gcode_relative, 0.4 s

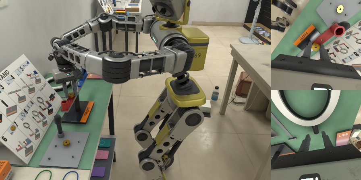R 548 -176 859, -25 5 -97, -19 -98 0, 40. L 500 156 950, 0 0 -100, 92 40 0, 27. Base. Camera 324 1006 1472, -11 -85 -52, -99 12 1

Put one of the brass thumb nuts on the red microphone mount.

T2 G91 G1 X-0.3 Y0.7 Z0.0 A0.1 B-0.1 C-44.3 S22.3
